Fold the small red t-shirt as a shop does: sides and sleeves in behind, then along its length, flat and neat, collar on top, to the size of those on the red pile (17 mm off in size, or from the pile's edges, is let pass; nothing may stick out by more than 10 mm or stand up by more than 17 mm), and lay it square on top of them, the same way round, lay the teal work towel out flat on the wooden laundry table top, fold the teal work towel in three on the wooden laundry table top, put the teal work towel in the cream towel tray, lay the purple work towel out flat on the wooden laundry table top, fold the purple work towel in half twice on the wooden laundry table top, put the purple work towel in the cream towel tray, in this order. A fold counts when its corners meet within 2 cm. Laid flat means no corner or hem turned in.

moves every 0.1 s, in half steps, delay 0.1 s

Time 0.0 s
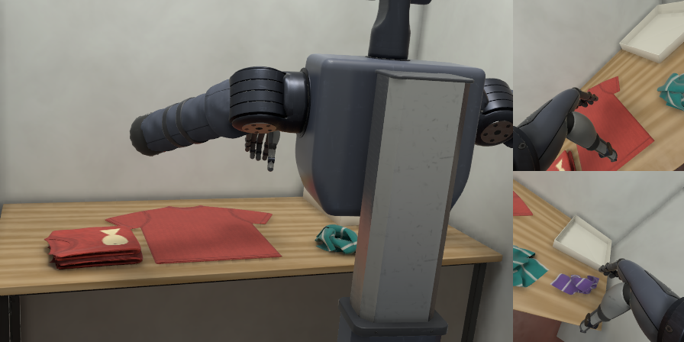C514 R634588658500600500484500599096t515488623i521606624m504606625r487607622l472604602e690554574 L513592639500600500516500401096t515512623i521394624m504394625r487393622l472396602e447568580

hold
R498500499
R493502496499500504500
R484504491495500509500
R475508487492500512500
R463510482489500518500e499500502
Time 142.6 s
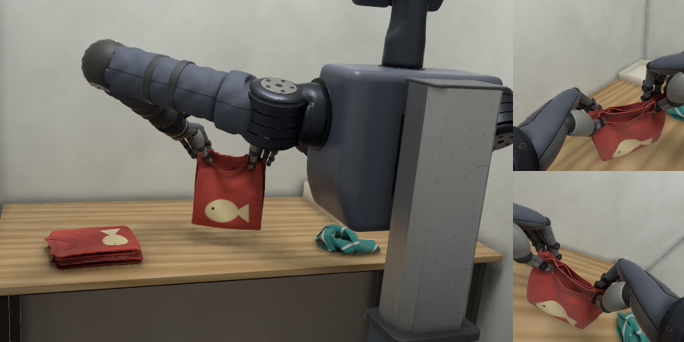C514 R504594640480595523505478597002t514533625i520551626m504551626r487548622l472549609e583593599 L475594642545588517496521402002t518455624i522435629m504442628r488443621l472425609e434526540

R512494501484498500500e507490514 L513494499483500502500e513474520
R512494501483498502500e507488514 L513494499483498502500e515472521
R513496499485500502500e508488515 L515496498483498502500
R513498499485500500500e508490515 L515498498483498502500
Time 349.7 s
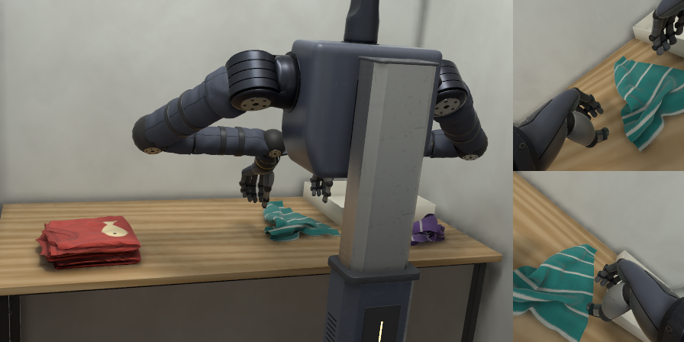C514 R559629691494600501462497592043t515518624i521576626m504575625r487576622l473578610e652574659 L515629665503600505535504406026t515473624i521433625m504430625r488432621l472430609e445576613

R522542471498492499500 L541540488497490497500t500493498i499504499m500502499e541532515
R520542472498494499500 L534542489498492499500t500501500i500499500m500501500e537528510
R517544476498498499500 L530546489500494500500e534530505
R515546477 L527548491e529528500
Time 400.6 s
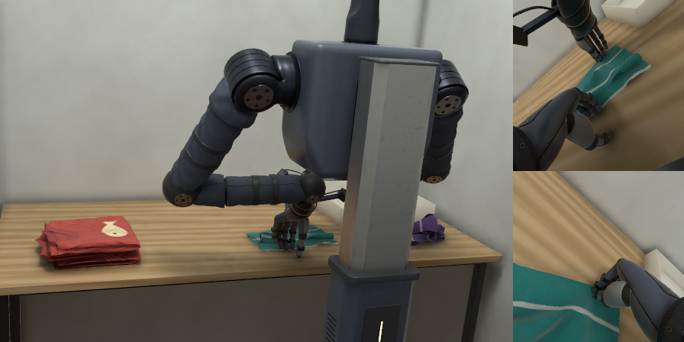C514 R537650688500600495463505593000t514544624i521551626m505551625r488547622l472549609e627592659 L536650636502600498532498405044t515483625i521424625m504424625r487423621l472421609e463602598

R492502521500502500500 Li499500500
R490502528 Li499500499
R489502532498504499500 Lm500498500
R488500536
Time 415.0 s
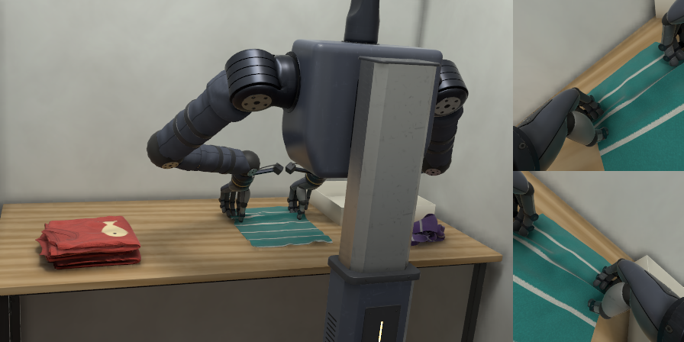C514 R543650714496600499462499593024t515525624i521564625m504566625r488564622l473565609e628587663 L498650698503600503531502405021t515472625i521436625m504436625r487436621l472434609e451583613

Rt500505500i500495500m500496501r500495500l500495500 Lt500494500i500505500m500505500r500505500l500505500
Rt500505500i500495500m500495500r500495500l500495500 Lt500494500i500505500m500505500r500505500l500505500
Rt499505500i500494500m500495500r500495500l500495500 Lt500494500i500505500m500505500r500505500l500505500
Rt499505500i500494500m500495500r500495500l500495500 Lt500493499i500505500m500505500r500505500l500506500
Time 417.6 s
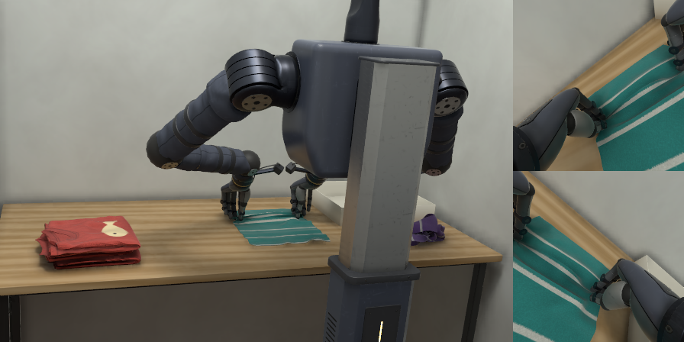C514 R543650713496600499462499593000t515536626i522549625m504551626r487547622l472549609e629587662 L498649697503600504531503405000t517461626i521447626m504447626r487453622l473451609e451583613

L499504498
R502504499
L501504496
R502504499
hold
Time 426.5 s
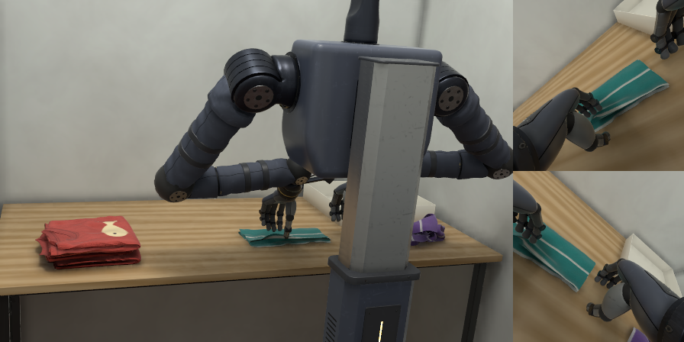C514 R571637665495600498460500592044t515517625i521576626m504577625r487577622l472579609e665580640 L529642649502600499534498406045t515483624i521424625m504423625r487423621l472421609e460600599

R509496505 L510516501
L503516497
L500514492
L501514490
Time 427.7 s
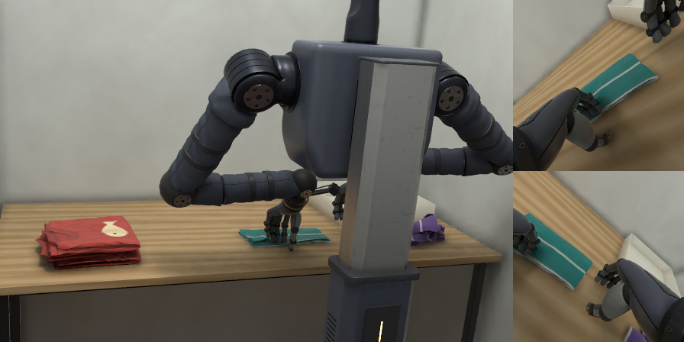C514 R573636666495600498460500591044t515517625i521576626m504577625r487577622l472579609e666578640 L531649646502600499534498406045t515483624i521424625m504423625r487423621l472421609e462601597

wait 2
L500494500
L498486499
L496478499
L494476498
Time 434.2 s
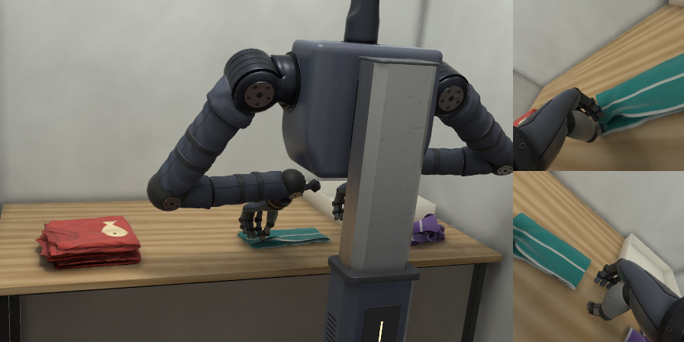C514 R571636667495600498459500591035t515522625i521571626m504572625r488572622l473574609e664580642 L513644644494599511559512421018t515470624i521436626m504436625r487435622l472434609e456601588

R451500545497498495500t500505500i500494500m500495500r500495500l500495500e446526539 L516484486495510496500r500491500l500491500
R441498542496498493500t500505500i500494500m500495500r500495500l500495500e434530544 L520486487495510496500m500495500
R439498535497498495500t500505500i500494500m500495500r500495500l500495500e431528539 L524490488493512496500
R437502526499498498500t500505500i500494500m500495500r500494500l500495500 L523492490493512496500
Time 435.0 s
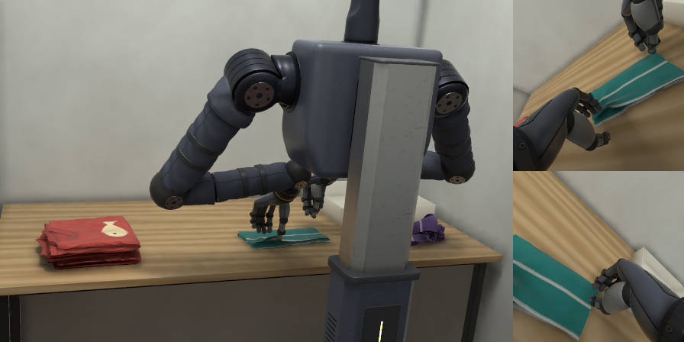C514 R548637679500600494457505590011t515533625i521557626m504560626r487560622l472562609e640591653 L522641640500600502547502412044t515483624i521424626m504424625r487423622l472421609e457601590

R431522496t500506499m500494499r500494500l500495500 L525516500495510496500
R446516492t500506499m500494499r500495500l500495500e447516504 L518516501495508496500
R465510493t500503500m500499500l500496500 L513510499
R485506496t500505499i499496499m500500499 L506504500498502499500
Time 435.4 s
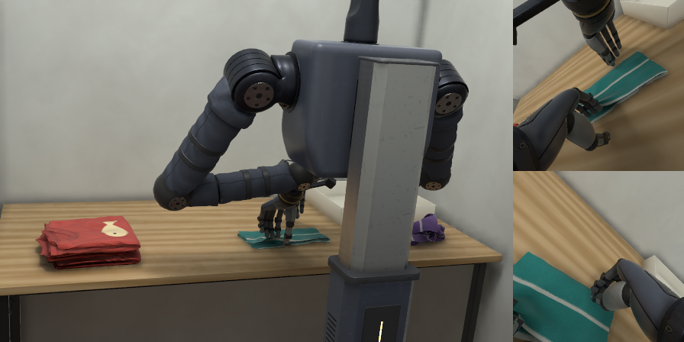C514 R534642679501600494457505590000t515539624i521551626m504553625r487553622l472556609e626596655 L527644640502600498540497408044t515483624i521424626m504424625r487423622l472421609e459602592

Rt501510496i499494497m500498499
Rt501513495i499492497m500496499
Rt501504499i500497499m500499501
R499502502t501503499i500499499 L499502502
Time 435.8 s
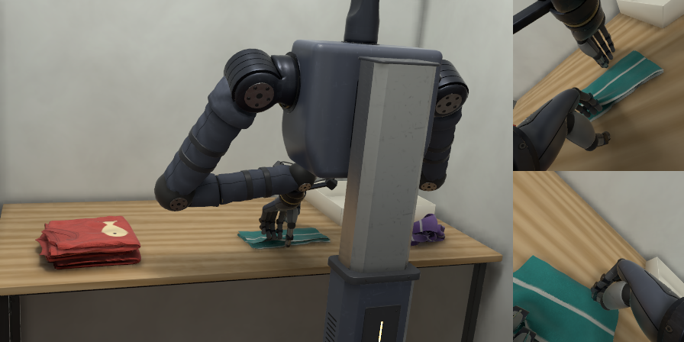C514 R532642678500600495457505590000t514541624i521549625m504550624r487551622l472553609e624596655 L528644639503600497539497408044t515483624i521424626m504424625r487423622l472421609e460602592

R500514500m500501500 L500512500
R500524500 L500520500
R500528500 L500522500e496498499
R501524498 L500520500
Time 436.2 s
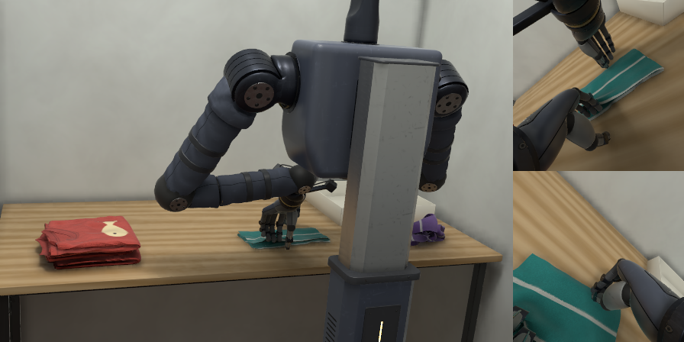C514 R532646679500600495457505590000t514540624i521549625m504551625r487551622l472553609e624597653 L528647640503600497539496408044t515483624i521424626m504424625r487423622l472421609e460602591

R501518498 L500514500
R500512500i500501500 L500508500
R500508500i500498499r500496500l500497500 L500504500
R500504500t501509497i500495498m500498499l500495500
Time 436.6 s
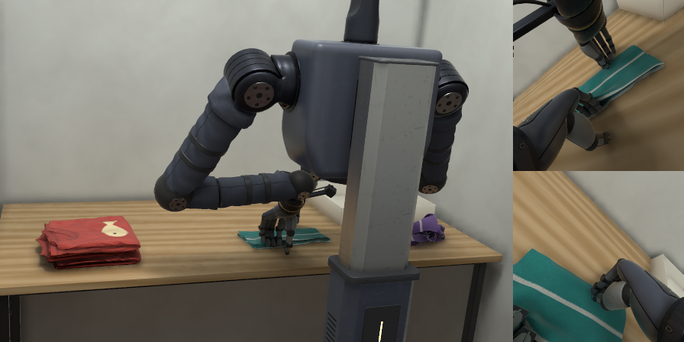C514 R532649679500600495457505590000t514540624i521549625m504551625r487551622l472553609e624598652 L528650640503600498539497408044t515483624i521424626m504424625r487423622l472421609e460602591

Rt502514495i499493497m500497499 L500504500
Ri499493497l501498500
hold
L501504498
Li501499500
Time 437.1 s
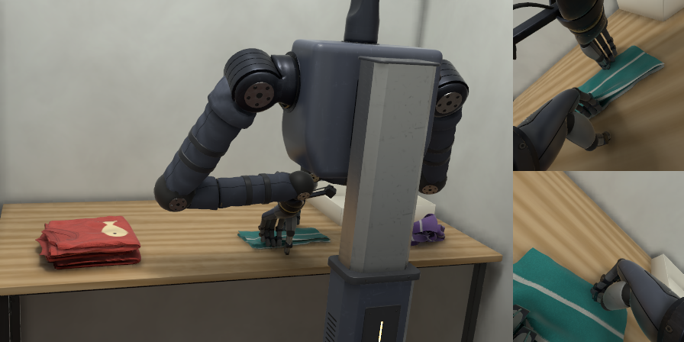C514 R532650678500600495457505590000t513541624i521547624m504549624r487547622l473549609e624598652 L528650640503600498539497408044t515483624i521424625m504424625r487423622l472421609e460602591

R499502504 Lm500499501
R498502506
R495500509
R494500513
R493502517
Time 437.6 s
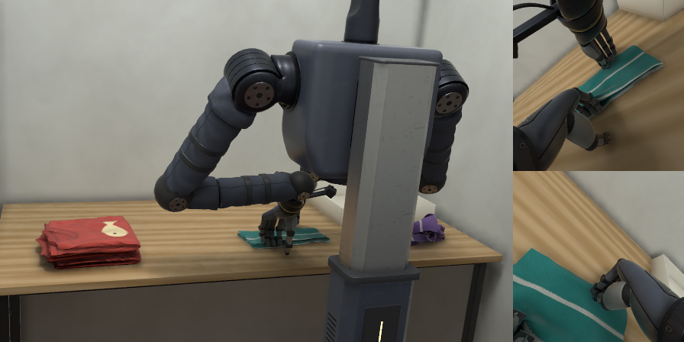C514 R532650679500600495457505590000t513541624i521546624m504549624r487547622l473549609e623598653 L528650640502600498539497408044t515483624i521424625m504424625r487423622l472421609e460602591

R492502521
R490500522
R489502526
R488502530500502500500
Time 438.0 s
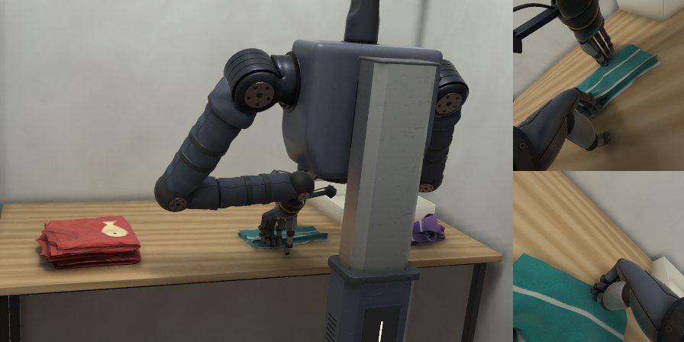C514 R530650683500600495457505590000t513541624i521546624m504549624r487547622l473549609e621597654 L528650640502600498539497408044t515483624i521423625m504424625r487423622l472421609e460602591

R489500534
R486500536500502500500e481490518
R483500539 Li499500500
R483500541
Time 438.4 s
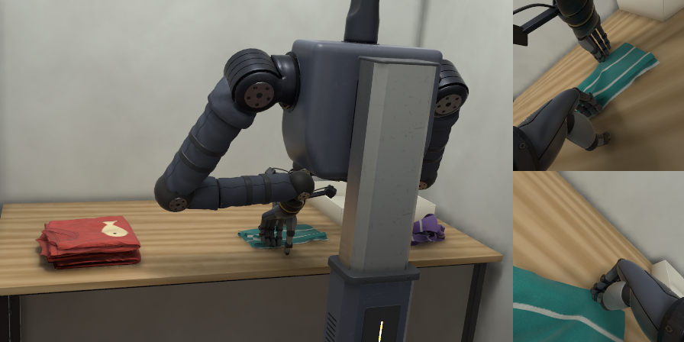C514 R527650690501600494458505591000t513541624i521546624m504549624r487547622l473549609e617596657 L528650640502600498539497408044t515483624i521423625m504424625r487423622l472421609e460602591

R483500541500502500500
R484500543
R484500543
R482500543
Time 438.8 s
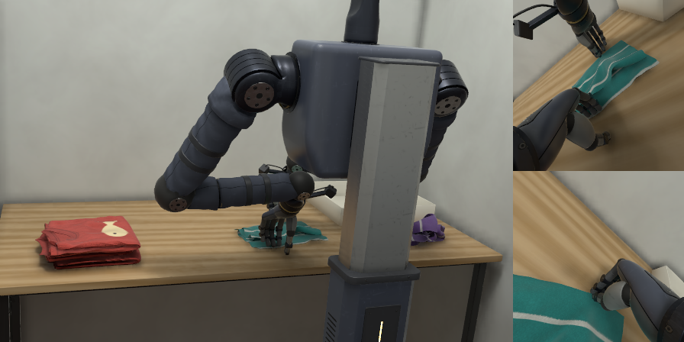C514 R523650701501600494460506591000t513541624i521546624m504549624r487547622l473549609e611594660 L528650640502600498539497408044t515483624i521423625m504424625r487423622l472421609e460602591

R482500543502502501500 Li500501500
R482500543
R484500543500502500500 Li501501500
R482500543e469482514
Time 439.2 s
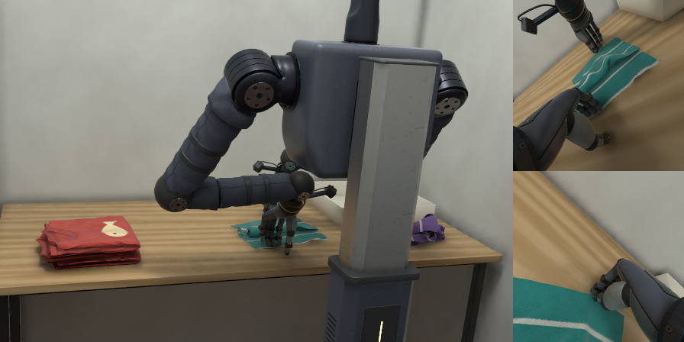C514 R520650709501600495460505592000t513541624i521546624m504549624r487547622l473549609e606592662 L528650640502600498539497408044t515483624i521424625m504424625r487423622l472421609e460602591

R482500543e469480514
R484500543
R482500543502502501500
R485500541
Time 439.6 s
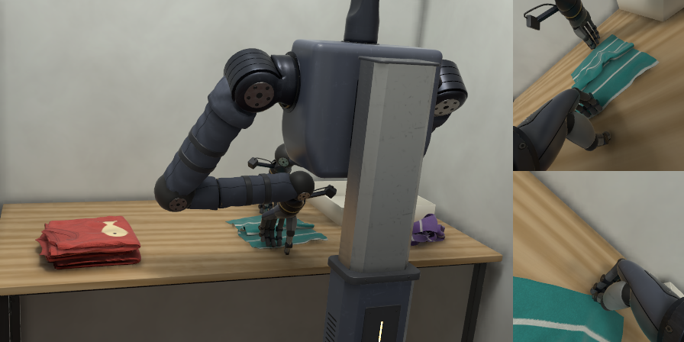C514 R516650719501600494461506592000t513541624i521546624m504549624r487547622l473549609e596587665 L528650640502600498539497408044t515483624i521424625m504424625r487423622l472421609e460602591

R483500539 Li500499500m499498501
R484500537
R487500534500502500500
R488500530
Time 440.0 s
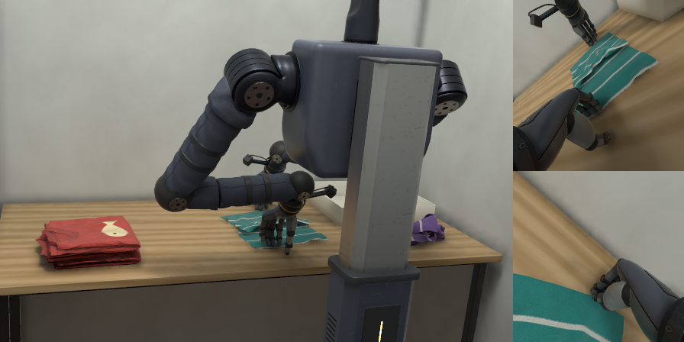C514 R513650727501600495461505592000t513541624i521546624m504549624r487547622l473549609e590585666 L528650640502600498539497408044t515483624i521424625m504424625r487423622l472421609e460602591

R488500528 Lm500498501
R492500523
R494500515 Li499500500
R495500511
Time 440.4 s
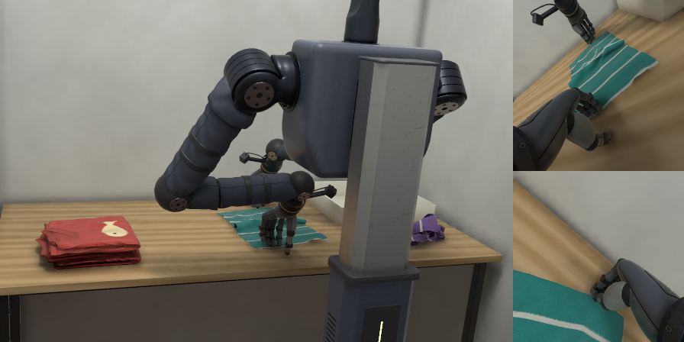C514 R510650733501600494462505592000t513541624i521546624m504549624r487547622l473549609e582581667 L528650640502600498539497408044t515483624i521424625m504424625r487423622l472421609e460602591

R498500508
Lm501498500
hold
hold
R500494500 L500496500i501500500m500499501
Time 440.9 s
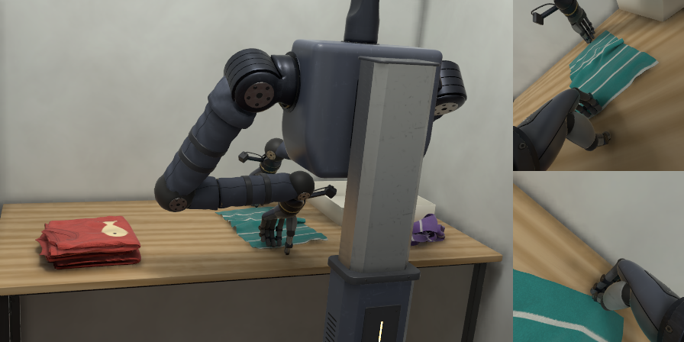C514 R510650734500600495462505592000t513541624i521546624m504549624r487547622l473549609e581580667 L528650640502600498539497408044t515483624i520424625m504423625r487423622l472421609e460602591

R500486500 L498488499
R502478501 L498478501
R504474499 L495472503m500501500
R504482499 L497480503
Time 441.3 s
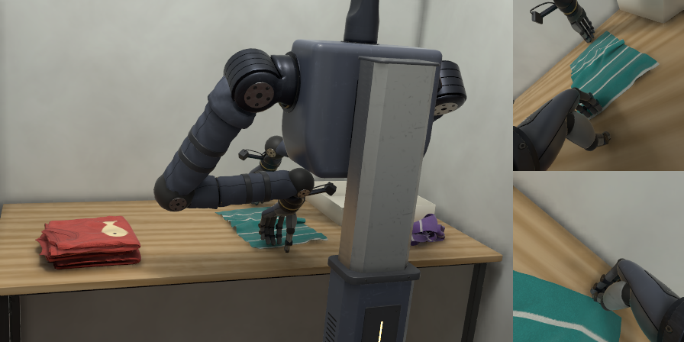C514 R510647734500600495462505592000t513541624i521546624m504549624r487547622l473549609e583580668 L528647640503600498539497408045t515483624i521424625m504422626r487423622l472421609e460602591

Rt503510497i499499499m501500500r500504500l500504500 L499492502
Rt502504499i500502500m500501500
hold
Rt502503499i501503501 L498500499
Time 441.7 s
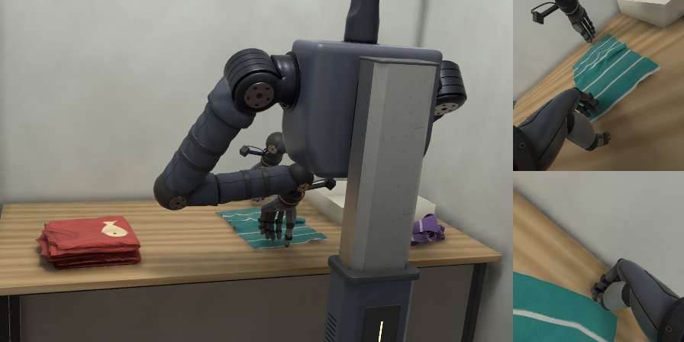C514 R510645734501600495462505592000t513540624i521548625m504550624r487550622l473552609e584580668 L527645640503600497539497408044t515483624i521424625m504423626r487423622l472421609e459602592

R504496499t501497500i501508502m500507502r500506501l499506501 L492494506
R509494498t501485501i501520502m500517502r500515501l498514501 L481488518502502499500
R515490498t501477500i501526501m500519500r500519500l500522500 L461478535e466474511
R519486497501498502500i500522499m500514499r500520499l500516500 L445472549502502501500e455464515
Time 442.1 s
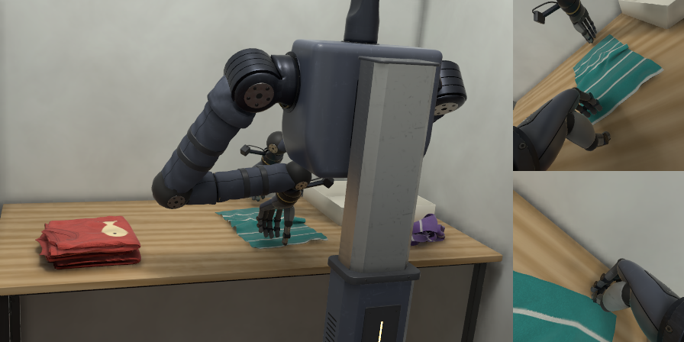C514 R512644734501600495462505592014t514532625i522560627m504562626r487561623l471562610e587580669 L524643643503600498539497408044t515483624i521424625m504423626r487423622l472421609e455599593

R524486496m500511499r500512499l501510499 L435470563502502501500e453458512
R526488495m500507500r500506499l501506499 L434472569502502501500e456458511
R526488495501498502500t501499500i499501499e540500507 L436476574502502499500e461460512
R527492493r500501500 L440484575502502499500e470464512
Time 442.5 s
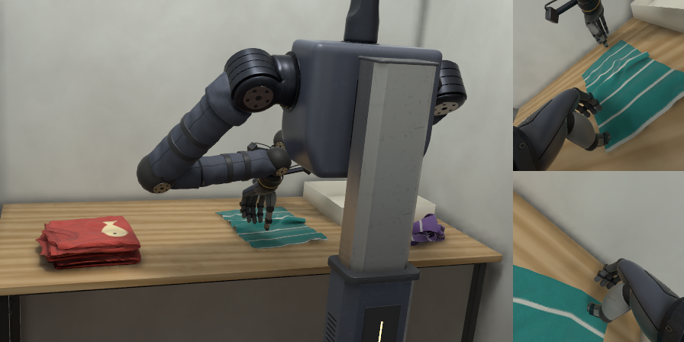C514 R517641733499600496461504592044t514517624i522577626m504576625r487576622l472577609e596582670 L511637657503600499537498407044t515483624i521424625m504423626r487423622l472421609e446590596

R527496493500496500500 L447490579504502501500e481470518
R527500493500496500500 L453496583e489476524
R525502492 L458502586500502500500
R525504492 L460510587
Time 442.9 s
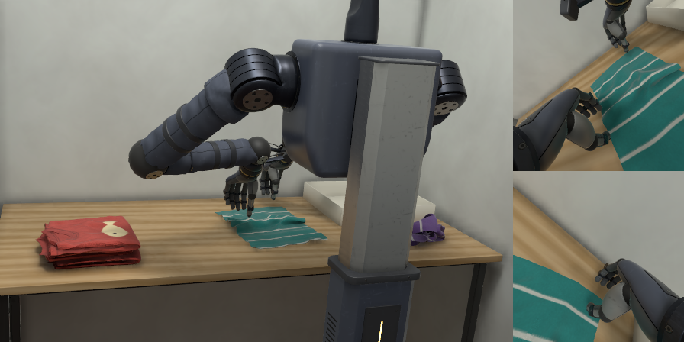C514 R522640731499600497459502591044t515517624i521577625m504576625r487577622l473579609e603583670 L499635674503600501536500407044t515483624i521424625m504423626r487423622l472421609e444584601

R525508492 L461518589498500499500
R525514492 L464524588
R522516494 L467528584498498499500e522492541
R519514493 L472532573e524492540
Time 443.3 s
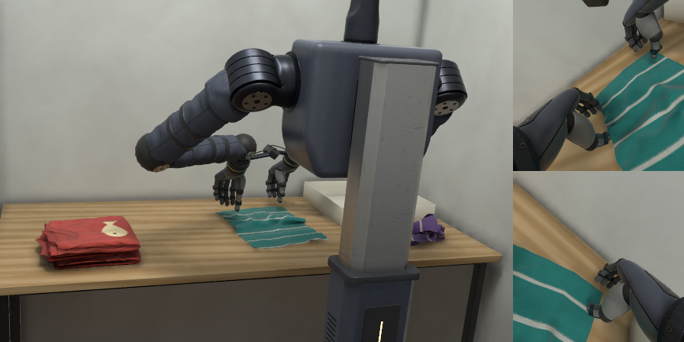C514 R528643730499600497459502591044t515517624i521577625m504576625r487577622l473579609e609584669 L491639693503600499536497407044t515483624i521424625m504423626r487423622l472421609e448583609

R514512493 L481526555500500500500
R509510496 L489518534
R503514497 L493520519
R501520498 L494526513
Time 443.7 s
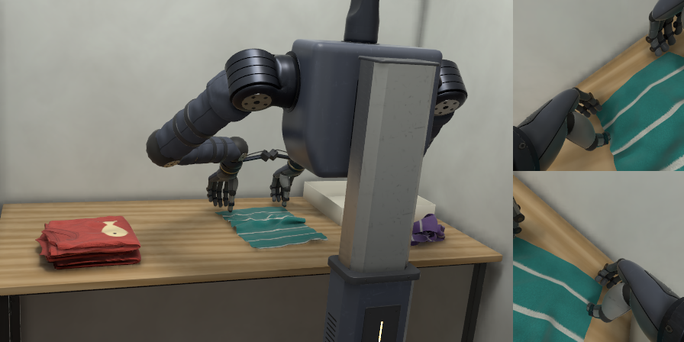C514 R530645729499600497459503591044t515517624i521577625m504576625r487577622l473579609e610585668 L488644704504600498536496407044t515483624i521424625m504423626r487423622l472421609e451582614

R498522499 L498526506
R500518500 L501518502
R502512501 L500512500
R502506501 L501506498
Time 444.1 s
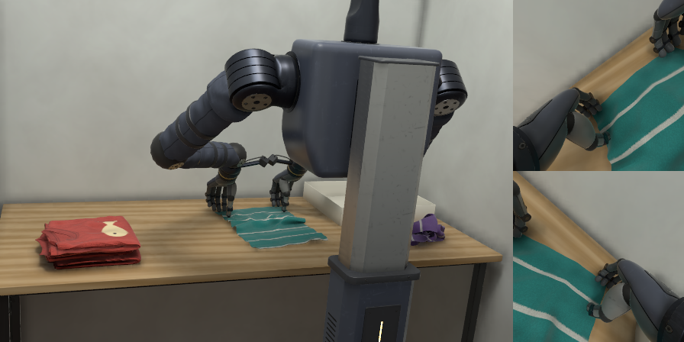C514 R530649729499600496459503591044t515517624i521577625m504576625r487577622l473579609e609587667 L487649706504600498536497407044t515483624i521424625m504423626r487423622l472421609e454584615

R500502500
Lm500501499
hold
hold
R499502502 L499502504m499500500
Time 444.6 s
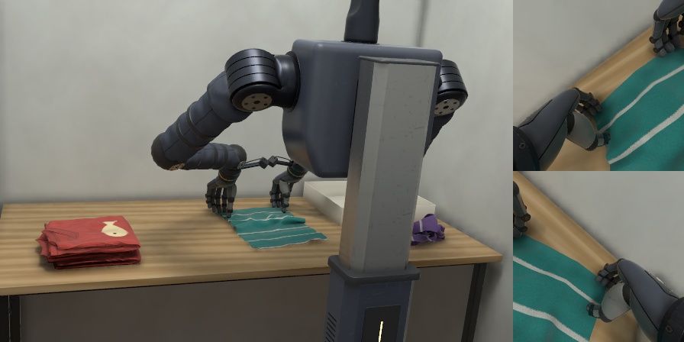C514 R530650729499600497459502591044t515517624i521577625m504576625r487577622l473579609e609587667 L487650705504600498536497407044t515483624i521424625m504424625r487423622l472421609e454584615

R499502504m500501501 L496502507
R495502509 L492500512500502500500i499500500
R494502513 L491500518m500500501
R494502515 L492500523500502500500
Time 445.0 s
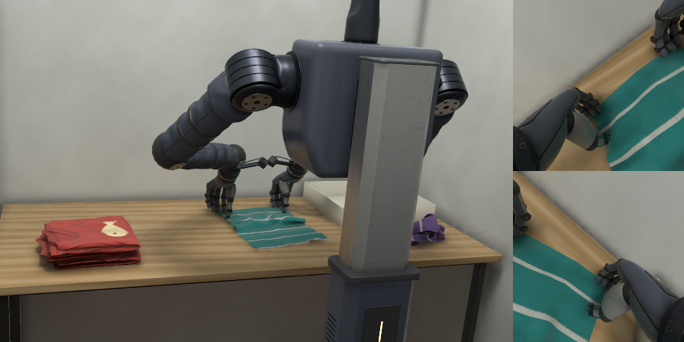C514 R530650730499600497459502591044t515517624i521576625m504575625r487577622l473579609e608586667 L486650707503600498535497407043t515483624i521424625m504424625r487423622l472421609e454584615

R493502517 L490502522
R493502517 L490502522500502500500m500499500
R493502517500498500500m500503501 L489500524
R491502516 L489500524500502500500i501499500m500498500
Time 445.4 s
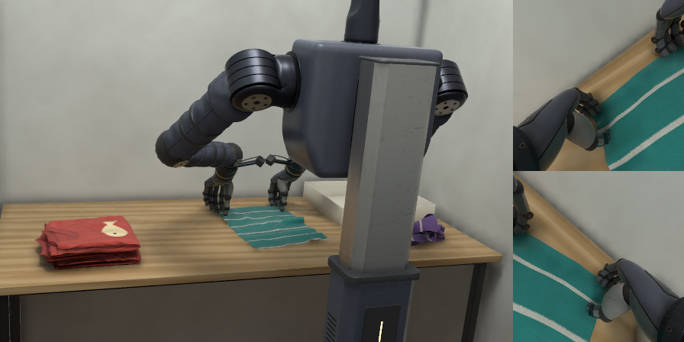C514 R528650733499600497459502591044t515517624i521576625m504575625r487577622l473579609e604585668 L484650712503600498534497406043t515483624i520424625m504425625r487423622l472421609e457582619

R493502517 L490502522m501498500
R494502515m500504501 L488502522500502500500
R494502515 L490500522500504500500m500499501
R493502517 L490500522
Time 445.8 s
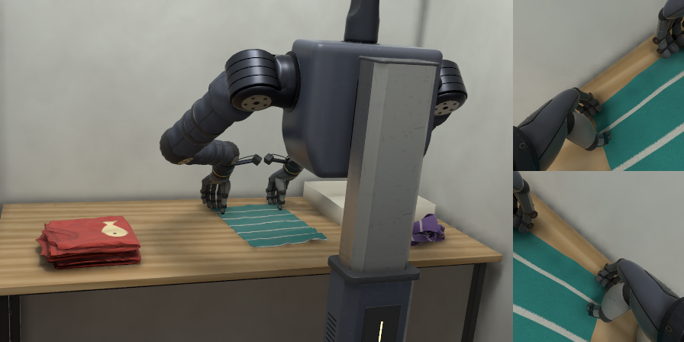C514 R527650736499600497458502591044t515517624i521576625m504576625r487577622l473579609e600584669 L482650717503600498532497405044t515483624i521424625m505424625r487423622l472421609e459581622

R494502515 L488502520
R495502511500498500500 L492502514
L495502509500502500500
R499502504 Lm500498500
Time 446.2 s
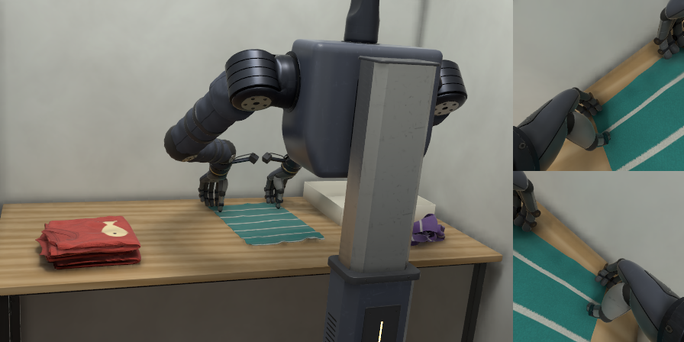C514 R526650739499600497458502591044t515517624i521576625m504577625r487577622l473579609e598583669 L480650720503600498531497405044t515483624i521424625m504425625r487423622l472421609e460580624

hold
hold
Lm500498501
L500500500m500498501
R500496500 L500494500i499500500
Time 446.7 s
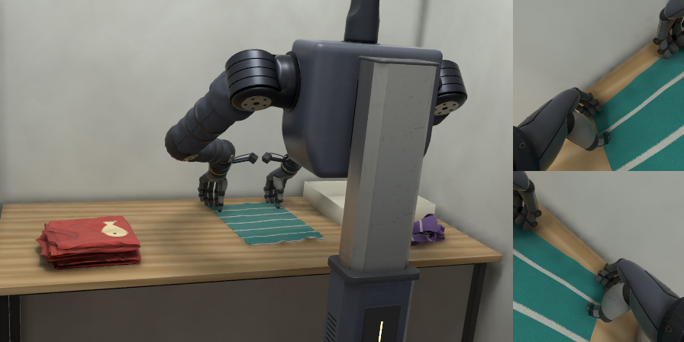C514 R526650739499600497458502590044t515517624i521576625m504577625r487577622l473579609e598582669 L480650721503600498531497405044t515483624i521423625m504424625r487423622l472421609e461580624

R500488500 L500488500
R501478498 L500478500e487488501
R504474495m500498499 L501474496m500501499e484486500
R502482494 L504482495
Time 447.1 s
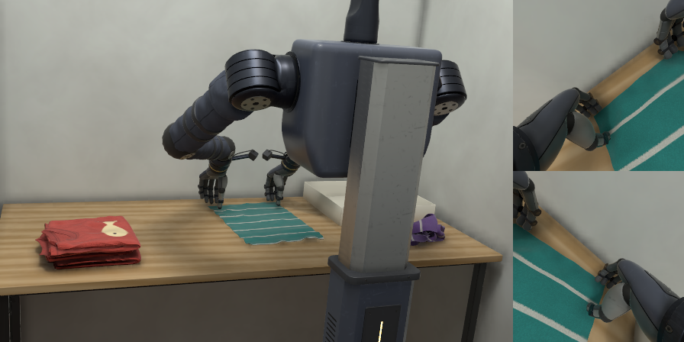C514 R526647739499600497457502590046t515517624i521576625m504579626r487577622l473579609e599582670 L479646721503600498531497405045t515483624i520423625m504422626r487423622l472421609e459579624

R501494498
Rm500499500 L500500500
hold
hold
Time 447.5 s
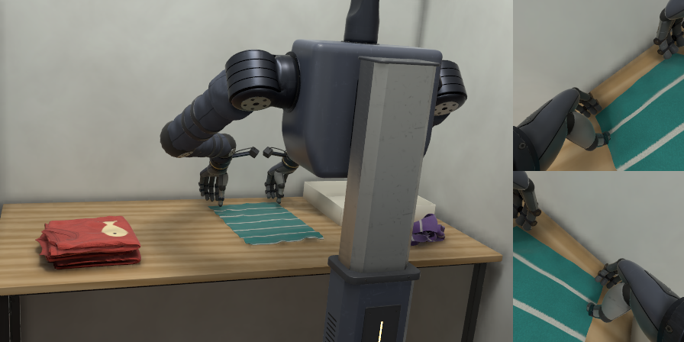C514 R526645739499600497457502590044t515517624i521576625m504577625r487577622l473579609e600582670 L480645720503600498531497405044t515483624i520423625m504423625r487423622l472421609e458578624

hold
R503494490t500508500i500492500m500492500r500491500l500491500 L505494491502498501500t500492500i501508500m500508500r500509500l500507500
R507488481501500502500t500512500i500489500m500488500r500488500l500488500 L510488480502496501500t500488500i501511500m500511500r500512500l500511500
R515486469503500503500t500508500i500492500m500493500r500493500l500493500e545508496 L515486467504494501500t500493500i500508500m500508500r500507500l500507500
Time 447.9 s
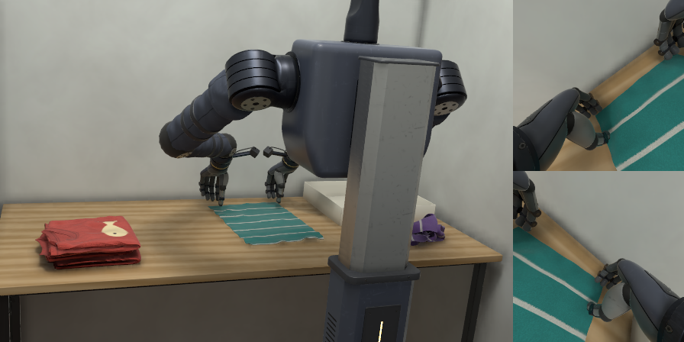C514 R526644738499600497457502590036t515521624i521572625m504572625r487572622l472574609e601582670 L480644719503600499532498405036t515479624i521428625m504428625r487428622l472425610e457578623

R517486459503500503500i500499500m500499500r500496500l500496500e550510493 L519486460506494500500t500496499i500501500m500501500r500504500l501505500
R518492455501500502500i500498500m500498500r500498500e546514490 L520492456506496500500t500499500i500502500m500502500r500502500
R516500457501500502500i500499500m500499500e539516486 L520500456504496501500t500498500i500501500m500501500
R515508459t500505499i500496499m500497499e533514484 L520508456t500494499i500504500m500502500
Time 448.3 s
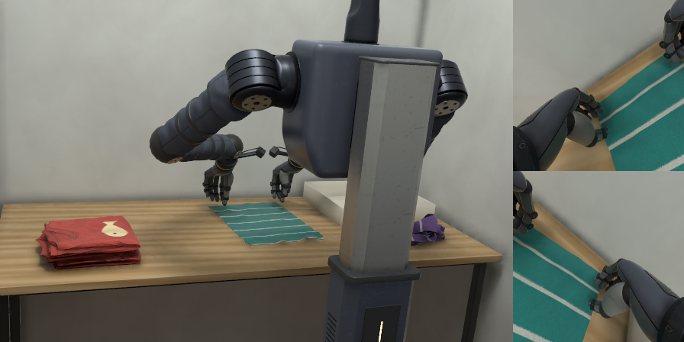C514 R530642729496600499458499591025t515527624i521567625m504566625r487566622l472567609e611584668 L484642710503600503535502406024t515472624i521433625m504433625r487434622l473432610e452580617

R515514461500500500500t500501500i500500501m500499500e529514485 L520514458t500499500i499500500m500500501
R513516466t500505499i500498500m500499500 L516516465t500496499i500503500m500502500
R511516476t500500501 L513516475t500502501i500501500
R505516489t500502500m500499500 L507518489t500498500i500502500
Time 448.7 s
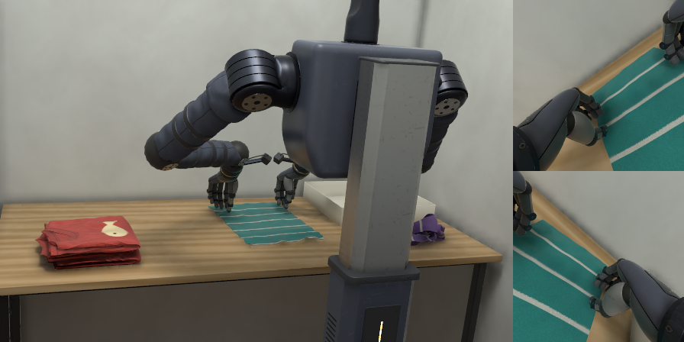C514 R533645721496600500458498591019t515530624i521564625m504565625r487565622l472567609e618588665 L488645702502600503536502407018t515469624i521436625m504435625r487435622l473433610e450584611

R501522496t500499501 L501522496t500502501i500499500
R500520500 L500520500
R500516500 L500514500i500499500
R500510500 L502510501
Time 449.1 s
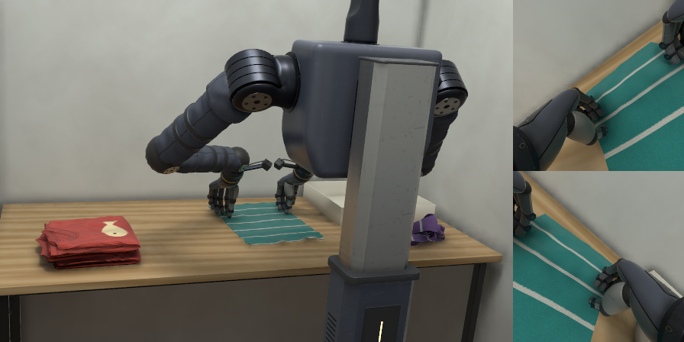C514 R533649721496600499458499591019t515529625i521564625m504564625r487565622l472567609e618589663 L489649701502600503536502407020t515470625i521435625m504436625r487435622l473433610e451586610

L500506500
R500502500
hold
L500502500
hold
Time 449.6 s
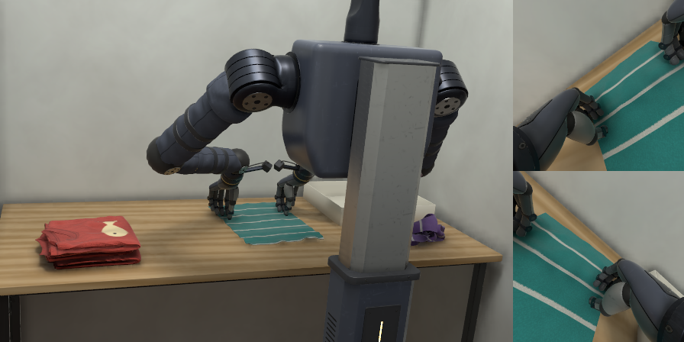C514 R533650720496600500458499591019t515529625i521564625m504564625r487565622l472567609e617590663 L489650701502600503536502407020t515470625i521435625m504436625r487435622l473433610e452586610

Rt500505499i500497500m500496500r500496500l500496500 Lt500495500i500504500m500504500r500505500l500505500
Ri500496500r500495500l500495500
Rt500505500m500495500r500495500l500495500 Lt500494500i500505500m500505500r500506500l500506500
Rt500503500i500496500m500496500r500495500l500495500 Lt500495500i500505500m500505500r500506500l500506500
Rt500503500i500496500m500496500r500495500l500495500 Lt500495500i500505500m500505500r500506500l500506500
